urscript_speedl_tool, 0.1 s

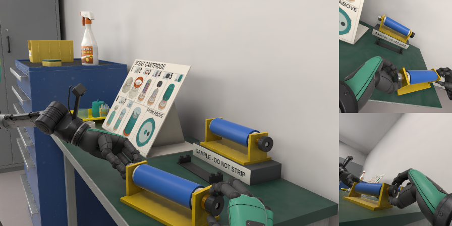R 83 284 575, -30 20 93, 26 -93 28, 34, tips 15 19 125, 24 68 126, 7 68 126, -10 41 66, -22 39 60. L -88 283 754, 56 50 -66, -69 -17 -71, 24, tips 15 -25 124, 21 -64 126, 4 -64 125, -12 -58 122, -27 -60 109. Base. Camera 342, 0 20 98, 100 0 0

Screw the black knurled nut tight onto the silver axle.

speedl(in_tool([-0.003, 0.007, 0.001, 0.62, 0.01, 1.07]), a=5) # right
rq_move(213) # right
set_thumb([0.010, 0.115, -0.040]) # right
set_index([-0.009, -0.048, -0.015]) # right
set_middle([-0.004, -0.051, -0.019]) # right
set_ring([0.000, 0.000, -0.015]) # right
set_little([0.004, 0.005, -0.010]) # right
speedl(in_tool([0.000, 0.000, 0.000, 0.00, 0.00, 0.00]), a=5) # left
rq_move(232) # left
set_thumb([0.000, 0.000, 0.000]) # left
set_index([0.000, 0.000, 0.000]) # left
set_middle([0.000, 0.000, 0.000]) # left
set_ring([0.000, 0.000, 0.000]) # left
set_little([0.000, 0.000, 0.000]) # left
set_base([0.000, 0.000, 0.00])
